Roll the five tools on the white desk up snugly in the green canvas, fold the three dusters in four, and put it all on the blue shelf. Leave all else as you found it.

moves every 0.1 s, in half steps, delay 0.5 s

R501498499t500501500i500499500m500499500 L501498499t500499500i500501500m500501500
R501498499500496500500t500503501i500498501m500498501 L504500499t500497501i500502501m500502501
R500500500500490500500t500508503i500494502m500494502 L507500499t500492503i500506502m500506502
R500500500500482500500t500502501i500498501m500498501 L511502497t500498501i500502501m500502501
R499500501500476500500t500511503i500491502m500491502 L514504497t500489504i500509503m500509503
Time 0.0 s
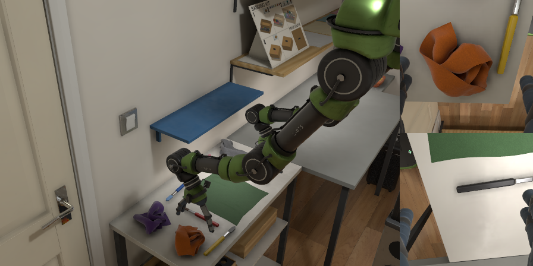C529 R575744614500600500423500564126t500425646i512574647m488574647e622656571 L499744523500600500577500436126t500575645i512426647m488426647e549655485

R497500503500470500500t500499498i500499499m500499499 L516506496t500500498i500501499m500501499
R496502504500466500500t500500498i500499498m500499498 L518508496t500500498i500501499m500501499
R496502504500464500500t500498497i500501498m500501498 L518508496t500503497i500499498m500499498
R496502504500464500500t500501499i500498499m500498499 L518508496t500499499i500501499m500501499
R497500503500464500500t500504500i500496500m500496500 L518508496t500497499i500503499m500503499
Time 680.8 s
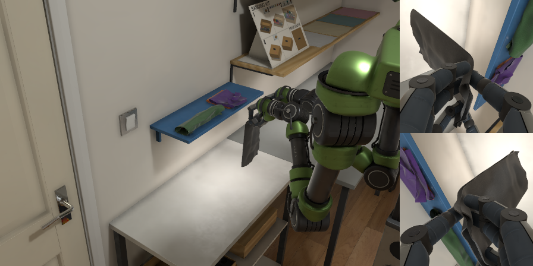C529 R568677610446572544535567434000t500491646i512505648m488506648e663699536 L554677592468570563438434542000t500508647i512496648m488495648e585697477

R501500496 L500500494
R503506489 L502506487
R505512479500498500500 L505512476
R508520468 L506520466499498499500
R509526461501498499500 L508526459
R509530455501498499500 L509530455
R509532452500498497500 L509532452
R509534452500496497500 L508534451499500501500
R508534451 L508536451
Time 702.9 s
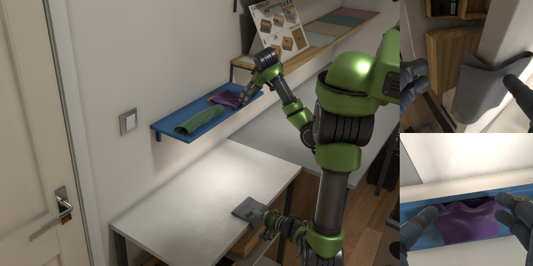C529 R555675638463591518440492420068t500457646i512542647m488542646e614682575 L560773547463571560436434539090t500554646i512447647m488448647e583697436

hold
hold
hold
R509510483507494502500
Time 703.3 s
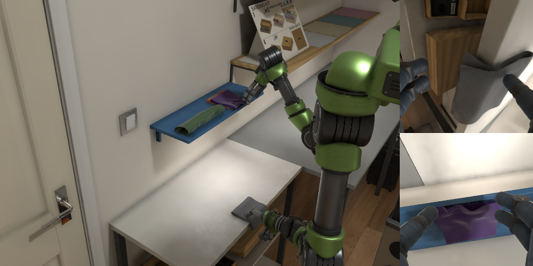C529 R558673635463591518440492420068t500457646i512542647m488542646e615683574 L560773547463571560436434539090t500554646i512447647m488448647e583697436

R517522469514490503500t500499500i500501500m500501500
R523534452523482503500
R529542444531478503500t500498500i500502500m500502500
R532548435535474505500t500499500
R535554430538472505500t500498500m500502500
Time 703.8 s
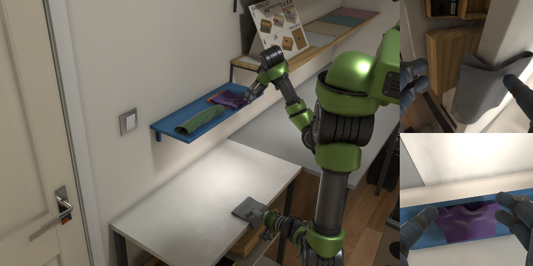C529 R559673635463591519440492420068t500457646i512542647m488542646e615683573 L560773547463571560436434539090t500554646i512447647m488448647e583697436

R535558427537470503500t500499500i500501500
R531564426534470501500t500498500i500502500m500502500
R528572425531468498500
R525580425527466493500t500498500i500503500m500502500
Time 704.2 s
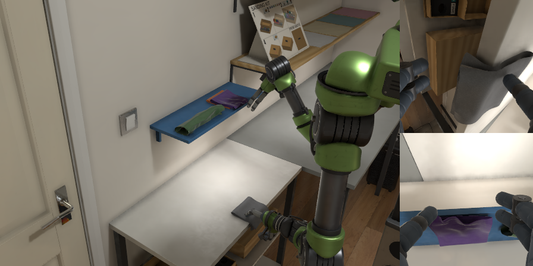C529 R562679627459587527449503414071t500455646i512543647m488543646e626692562 L560773547463571560436434539090t500554646i512447647m488448647e583697435

R524586424526466492500i500502500
R521590424524466490500t500498500i500502500m500502500
R520592423524466490500t500498500m500502500
R520594423523464489500t500497500i500502500m500503500
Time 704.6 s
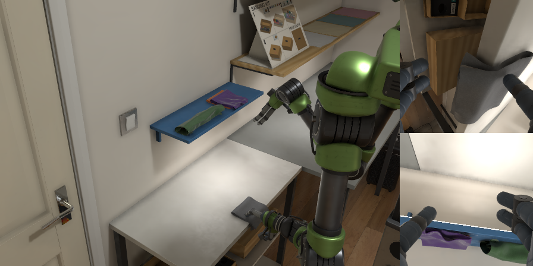C529 R567688616453581536463519409074t500454646i512545647m488545646e647699546 L560773547463571560436434539090t500554646i512447647m488448647e583697436

R520594423524464488500t500498500i500502500
R518596424524464488500t500497500i500503500m500503500
R518596427524464488500
R517598428523466489500t500497500i500504500m500503500
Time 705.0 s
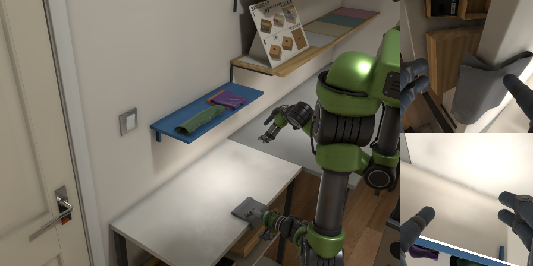C529 R570702605450578538481533408077t500452646i512547647m488547646e667699536 L560773547463571560436434539090t500554646i512447647m488448647e583697436

R514600431523466489500i500503500
R511602431523466489500t500497500i500504500m500503500
R510602432523466489500i500502500
R510602432523466489500t500497500i500503500m500504500
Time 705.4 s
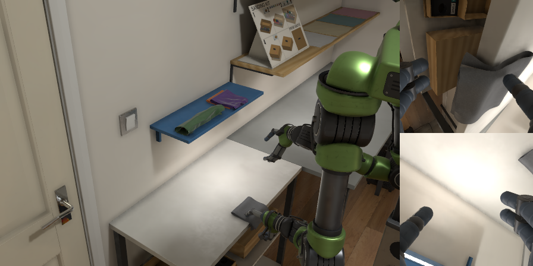C529 R573717593448576539501546411083t500449646i512549647m488549646e684695533 L560773547463571560436434539090t500554646i512447647m488448647e583697436

R510604435523466489500m500503500
R508604439523466489500t500496500i500504500m500504500 Lt500502500i500498500m500497500
R505606445520468492500 L500496500
R501608452517472492500t500496500i500504500m500503500 L500492500t500504500i500496500m500496500
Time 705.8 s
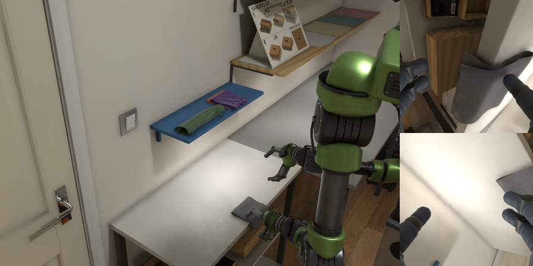C529 R575732583446574539519556420088t500447646i512553647m488552647e693692536 L560773547463571560436434539090t500554646i512447647m488448647e583697436

R498608460513478493500i500502500 L497490497
R495604469510484493500 L494490494t500503500i500496500m500497500
R495592477m500501500 L492496491t500502500
R493578484 L490500493
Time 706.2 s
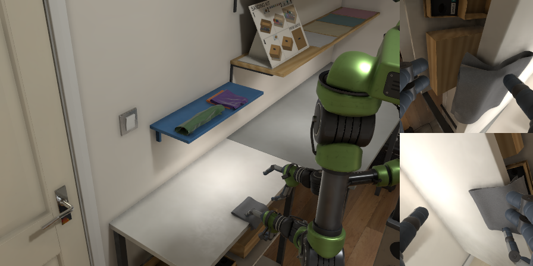C529 R576749573443573539536564432095t500443646i512556647m488556647e695691541 L560773547463571560436434539092t500555646i512446647m488446647e583697436

R494552491
L497502497
R500512497
hold
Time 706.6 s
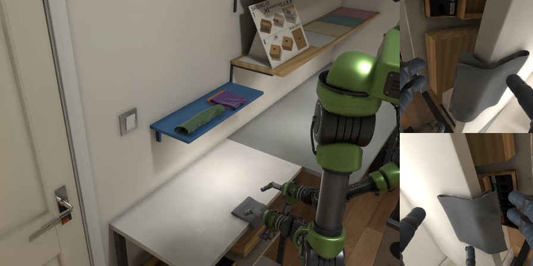C529 R575765568442572538544567441099t500441646i512558647m488557647e690694544 L559772547463571560436434539099t500558646i512443647m488443647e583697434

hold
hold
hold
hold
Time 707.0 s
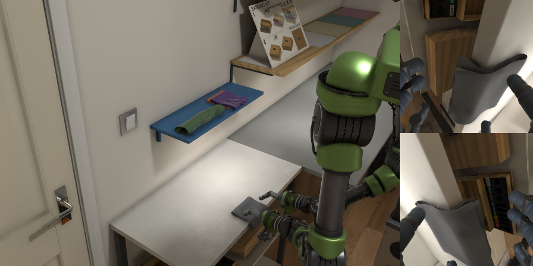C529 R575772567442572537545567441100t500441646i512558647m488558647e686695544 L558772546463571560436434539100t500559646i512442647m488442647e583697434

hold
R497500500
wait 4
R491502506t500499500i500502500m500501500 L490502504t500501500i500499500m500499500
R481504512t500498500m500502500 L480504511t500502500i500498500m500498500
R473504521i500502500 L470504518
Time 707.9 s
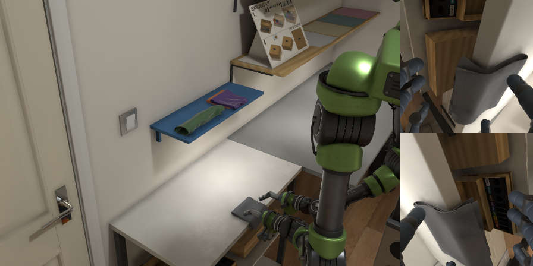C529 R574772567442572537545567441100t500441646i512558647m488558647e686695544 L558772546463571560436434539100t500559646i512442647m488442647e583697434

R468504525m500502500 L464504521m500498500
R464502526 L461504523
R464502526 L461504523
R467502526 L463502522
R468500525 L464500521
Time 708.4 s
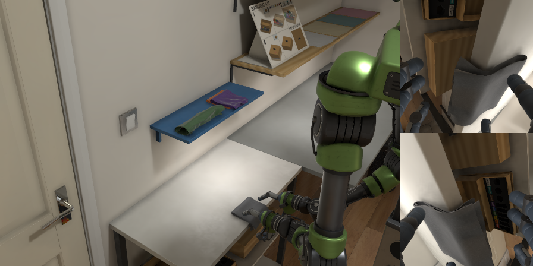C529 R573772568442572537545567441102t500440646i512559647m488559647e684696543 L557772547463571560436434539102t500560646i512441647m488441647e584697435

R473500521 L470498518
R477498517t500502500i500499500m500498500 L476498515
R487496510t500503500i500498500 L486496508t500496500i500502500m500502500
R494494503t500502500m500497500 L496494504t500497500
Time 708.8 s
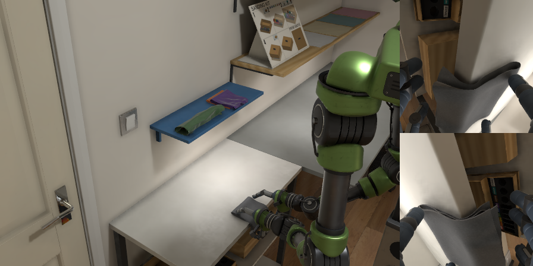C529 R567773572442572537545567441103t500439646i512559647m488560647e679697540 L551773551463571560436434539103t500561646i512440647m488440647e587698439

R503492497i500500499m500499500 L504492496t500496500i500504500m500504500
R509490492t500505500i500496500m500496500 L510490493t500499500i500501500m500501500
R513488487t500502500i500498500m500497500 L514490489t500494500i500504500m500504500
R514488486t500504500i500495500m500495500 L517488489t500496500i500504500m500504500
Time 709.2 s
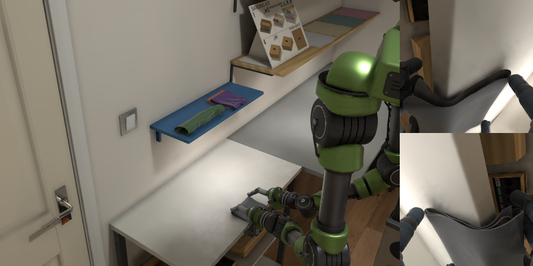C529 R563773575442572537545567441102t500440646i512559647m488559647e676698539 L546773554463571560436434539103t500560646i512440647m488440647e587699442

R516488485t500504500i500495500m500495500 L519488488t500496500
R516488485m500495500 L517488486t500496500i500504500m500505500
R516488485t500504500i500495500m500495500 L517488486t500495500i500505500m500505500
R517488486t500508500i500495500m500495500 L519486488i500508500m500508500
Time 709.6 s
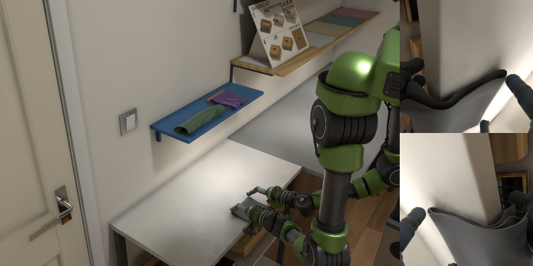C529 R563772575442572537545567441096t500443646i512557647m488556647e677698539 L546772553463571560436434539097t500557646i512443647m488443647e587698440

R516486485t500504500i500495500m500495500 L517486489t500495500i500505500m500505500
R514486486t500507500i500495500m500495500 L517486489t500495500i500505500m500505500
R511486489i500495500m500495500 L514486489t500495500i500505500m500505500
R511486489t500508500i500495500m500495500 L513486490t500495500m500505500
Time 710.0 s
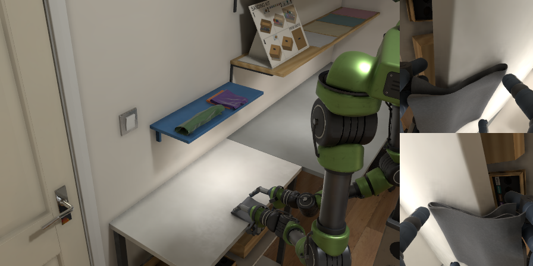C529 R565770573442572537545567441087t500447646i512552647m488551647e680697540 L549770552463571560436434539087t500552646i512447647m488448647e587698437

R510488490t500504500i500495500m500495500 L511486492t500495500i500505500m500505500
R509486492t500505500i500491500m500495500 L510488493t500495500i500505500m500505500
R507488493t500505500i500495500m500495500 L509488494t500495500i500505500m500505500
R506488492i500492500m500491500 L507488496t500495500i500508500m500508500
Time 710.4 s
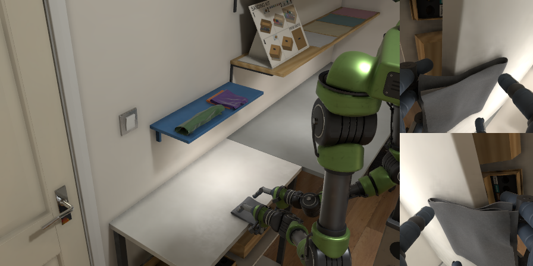C529 R568768571442572537545567441075t500453646i512546647m488546647e683696541 L551768550463571560436434539075t500546646i512454647m488454647e586697435

R506490492t500505500m500495500 L507490496t500495500i500505500m500505500
R504490493t500505500i500495500m500495500 L507490496t500495500i500505500m500505500
Rt500502500i500499500m500499500 Lt500498500i500501500m500501500
Rt500505499i500497500m500496500 Lt500496499i500504499m500504499
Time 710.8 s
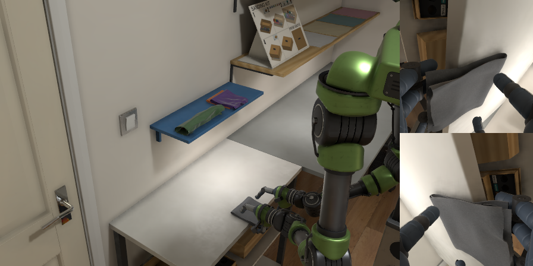C529 R569766570442572537545567441063t500459646i512539647m488540647e685695542 L553766549463571560436434539064t500540646i512459647m488459647e586697433

Rt500502500 Lt500498500i500503500m500503500
R501498499t500504499i500497500 L501498499t500496499
Rt500501500i500499500m500499500 Lt500499500i500502500
Lt500496500i500503500m500503500
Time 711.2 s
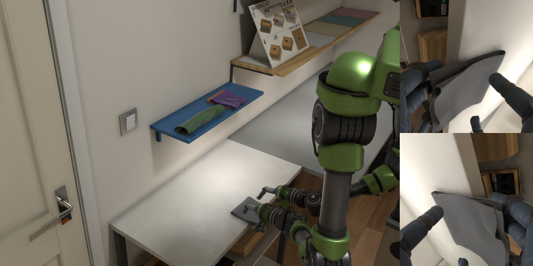C529 R570765569442572537545567441052t500465646i512534647m488534647e686695543 L554765548463571560436434539053t500535646i512465647m488465647e585697432

Rt500502500i500497500m500497500 Lt500498501i500504500m500504500
R501500499t500503500 L501500499t500498500i500502500m500503500
R501500496i500497500m500497500 L503502497t500498500i500503500m500503500
R503502494 L506502497t500498500i500501500
R503502494t500505499i500496499m500496499 L506502497t500494499i500504499m500504499
R503504494t500505500i500495500m500495500 L506502497t500495500i500505500m500505500
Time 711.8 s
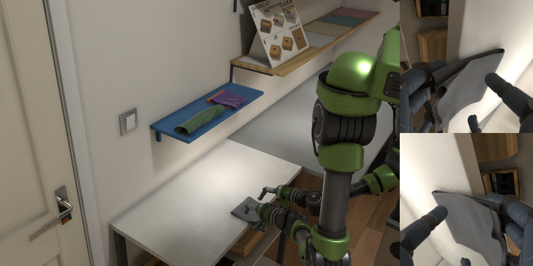C529 R570764568442572537545567441044t500469645i512530647m488530647e686695543 L554764548463571560436434539042t500530646i512471647m488470647e585697431

R504504496i500495500m500495500 L506504497t500495500m500505500
R503502494t500504500i500496500m500496500 L507504496t500496500i500504500m500504500
R503502494t500504500i500495500m500495500 Lt500496500i500504500m500505500
R504502493t500504500i500495500m500495500 L506502497t500496500i500504500m500505500
R504504493t500504500m500495500 L504502496t500496500i500504500
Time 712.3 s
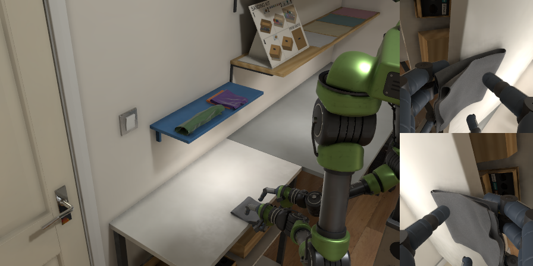C529 R570765568442572537545567441037t500473645i512527646m488527646e686695543 L555765548463571560436434539036t500526645i512473646m488473646e585696431

Rt500504500i500495500m500495500 L506502497t500496500i500504500m500505500
R503504494t500504500i500495500m500495500 L507502496t500496500i500504500m500505500
R503502494t500504500i500495500m500495500 L507502496t500496500i500504500m500505500
R503502494t500504500i500495500m500495500 L506504497t500496500i500504500m500505500
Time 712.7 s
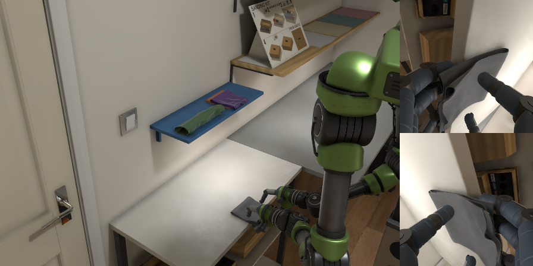C529 R571765567442572537545567441027t500478645i512522646m488522646e686695544 L556765547463571560436434539026t500521645i512478646m488479646e584696431

R504502496t500504500i500495500m500495500 L506504497t500496500i500504500m500505500
R504502496t500504500i500495500m500495500 L506504497t500496500i500504500m500505500
R504502496t500504500i500495500m500495500 Lt500496500i500504500m500505500
Rt500504500i500495500m500495500 Lt500496500i500504500m500505500
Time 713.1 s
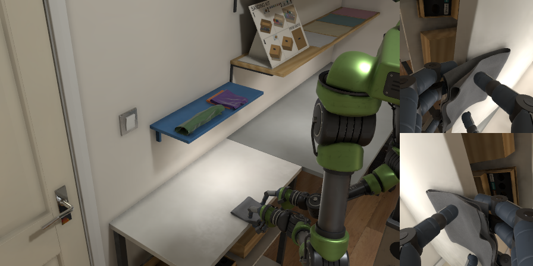C529 R571766566442572537545567441017t500483645i512516647m488516647e686695544 L557766547463571560436434539016t500516645i512482646m488484647e584696431

Rt500504500i500495500m500495500 Lt500496500i500504500m500505500
Rt500504500i500495500m500494500 Lt500496500i500504500m500505500
Rt500505500i500494500m500494500 Lt500495500i500505500m500506500
Rt500501499i500494499m500493499 Lt500494500i500505500m500507499
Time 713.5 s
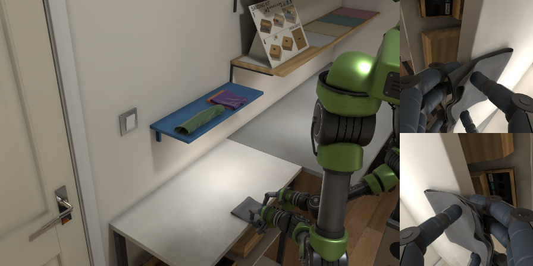C529 R572766566442572537545567441007t500487645i512511647m488511647e686695545 L557766547463571560436434539007t500512645i512487646m488489647e583696431

Rt500503499i500495499m500495499 Lt500498499i500505500m500507499
Rt500508497i500494497m500493497 Li500506499m500504498
Rt500513495i500492496m500491496 Li500507499
Rt500516493i500490495m500489494 Lt500495498i500502499m500505498
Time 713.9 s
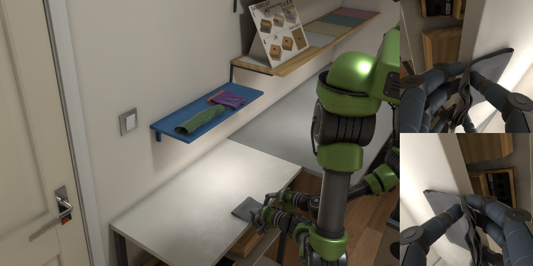C529 R572766565442572537545567441002t500488647i512507648m488507648e686695545 L558767547463571560436434539000t500509646i512491647m488493648e583696431

Lt500491497i500504498m500508497
Lt500487495i500507496m500511496
Rt500514494 Lt500485493i500509495m500513494
Rm500489495
R500500500
hold
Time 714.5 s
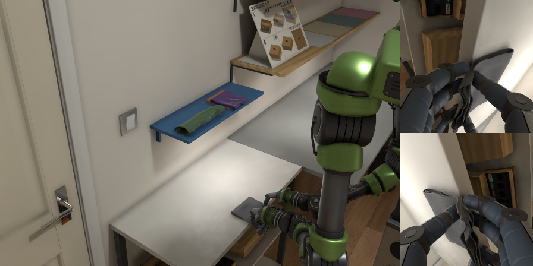C529 R572766565442572537545567441000t500489646i512505647m488505648e686695545 L558767547463571560436434539000t500511647i512494648m488494648e583696431

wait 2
R497480503 L499478501
R496458504 L496456504
R491436508501502501500 L491434508
R490422513 L490422513
R488412520501504501500 L487412518
R485406525500504500500 L485406525
R483404531 L483404531501502501500
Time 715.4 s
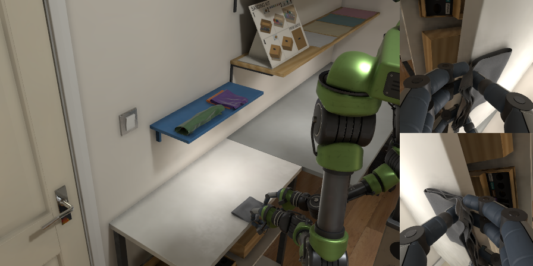C529 R571764566442572537545567441000t500489646i512505647m488505647e687695545 L557764547463571560436434539000t500509646i512495646m488495648e583696431

R482404536 L481404535
R482406539500502500500 L482404539
R484406544 L482404542500502500500t500487494
R487406546501504501500 L485406545
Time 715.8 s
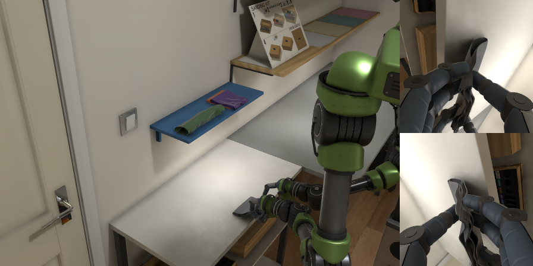C529 R570752568442572538544567441000t500489646i512505647m488505647e690694544 L555752550463571560436434539000t500509646i512495646m488495648e584695428

R488408551501504501500 L488408548500502500500
R491410554500504503500 L491412551
R492412555500504503500 L492412555501502501500
R493412556500506503500 L493412556
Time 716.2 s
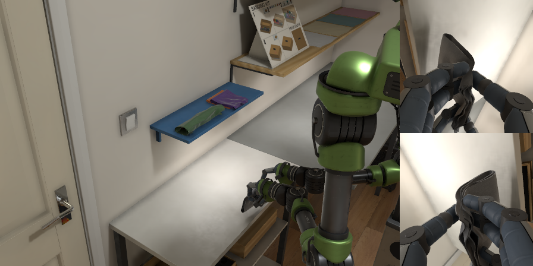C529 R567737574443572539544567440000t500489646i512505647m488505647e691693540 L553737555464571560436434539000t500509646i512495646m488495648e586696430

R495412558 L493412556501504501500
R495412558500506500500 L495412558
R496412557 L495412558
R495412558500504500500 L496412557500502500500
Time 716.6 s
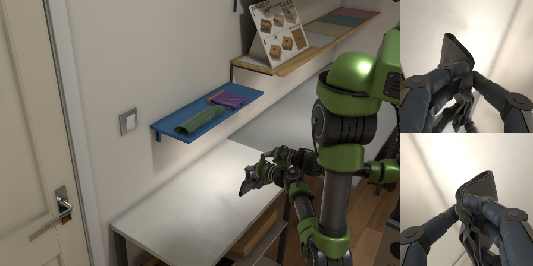C529 R565723582443572540542567439000t500489646i512505647m488506647e689694535 L551723563464571561436434540000t500509646i512495646m488495648e586698437

R498412558500504500500 L496412557
R496412559501506501500 L496414557500502500500
R499414559 L496414559500504500500
R500416561500504500500 L498414561
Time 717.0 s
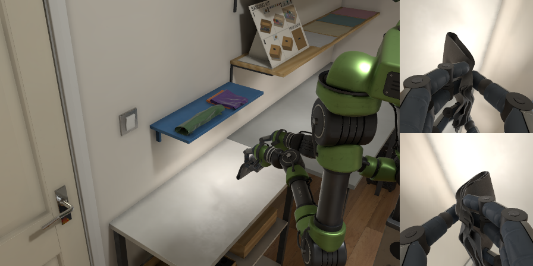C529 R564710591444572541540567437000t500489646i512505647m488505647e683695532 L550710573465571561437434541000t500509646i512495646m488495648e586699447

R502416562500504500500 L500416561
R503416564500504500500 L502416562501502499500
R503416564501504501500 L502418562501502499500
R503416564501504501500 L502418562
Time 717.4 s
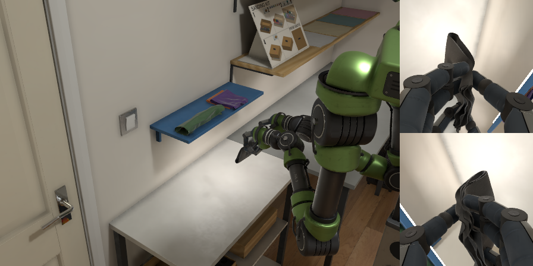C529 R563697600445572542538567436000t500489646i512505647m488505647e675698533 L549697582466571562438434542000t500509646i512495646m488495648e585700460

R503418564501504501500 L502418562501504499500
R505418565500504500500 L502418562
R503420567500504500500 L503418564
R502420568500504500500 L500420566503502500500
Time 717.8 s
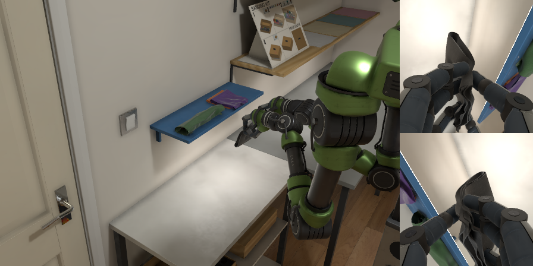C529 R563684611446572543537567435000t500489646i512505647m488506647e663699537 L549684592467571562438434542000t500509646i512495646m488495648e584698475

R497424569500504500500 L496424568
R495428572500504500500 L492428572
R490432576 L488432573
R486436578500504503500 L485436576
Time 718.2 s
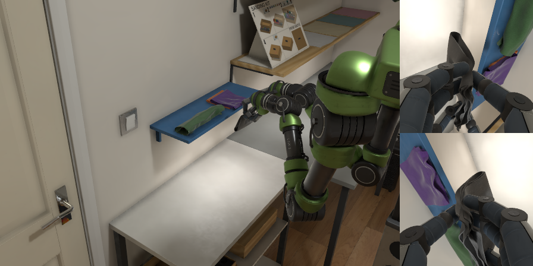C529 R563672621446572544536567435000t500489646i512505647m488506647e651700545 L549672602468571563438434543000t500509646i512495646m488495648e583694490

R482438579 L480440577
R476444576 L473446576
R469452574 L465452573
R455462571 L452464569
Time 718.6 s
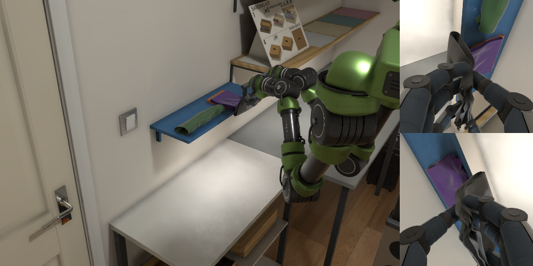C529 R562661632447572545535567434000t500489646i512505647m488506647e639697557 L548660614469571564439434543000t500509646i512495646m488495648e582687504

R444474568500500500500 L441474566
R432486565 L430486563500498500500
R425494561500498500500 L421496560
R421504560 L417504558500496500500
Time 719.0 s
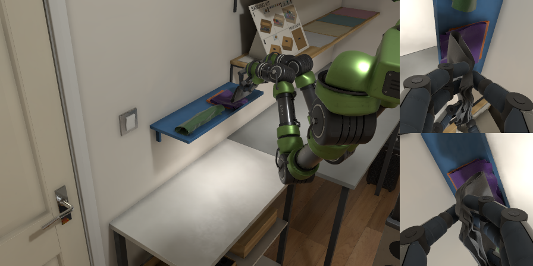C529 R558652645447572545533567433000t500489646i512505647m488506647e630692569 L544652627469571564439434543000t500509646i512495646m488495648e580678516

R420508558501498501500 L418510557
R423514555501498501500 L420514552503496500500
R428516553501498501500 L426518550
R437518544501498501500 L433518543
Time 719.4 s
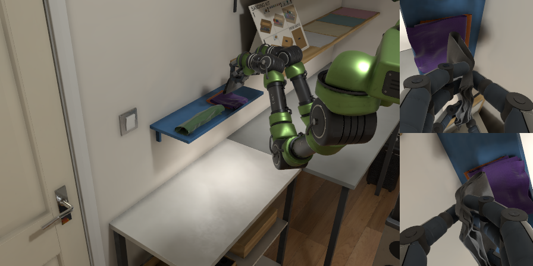C529 R549649656447572545534566433000t500489646i512505647m488506647e623686577 L535649637468571563438434543000t500509646i512495646m488495648e575670524

R447516537 L444516534
R464512523 L461512521500498500500
hold
hold
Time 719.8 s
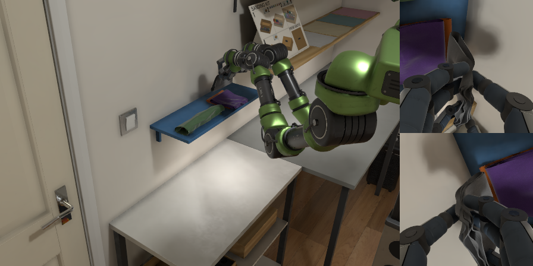C529 R537651665446572544535566434000t500489646i512505647m488506647e617680582 L522651647468571563438434542000t500509646i512495646m488495648e569663529

hold
hold
L497502494
hold
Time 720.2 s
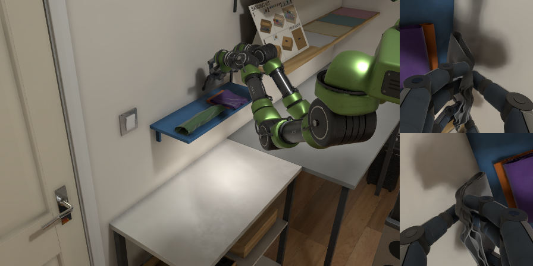C529 R529653671446572544535567434000t500489646i512505647m488506647e614677585 L515653652467571562437434542000t500509646i512495646m488495648e566658532

hold
R504504493 L502506493
R509510492 L506512489
R513516487 L512520486
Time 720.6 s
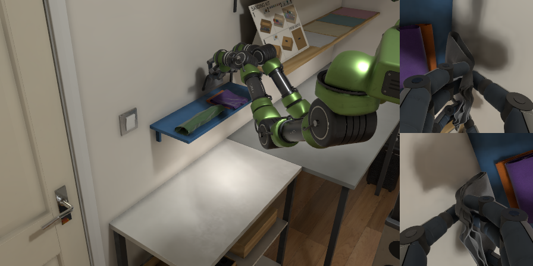C529 R529653671445572544535567434000t500489646i512505647m488506647e614677585 L515653652467571562437434541000t500509646i512495646m488495648e565658532

R514522486500500500500 L513524485
R516526485 L514528483
R516528485499500499500 L514530483499500499500
R517528483 L516532482
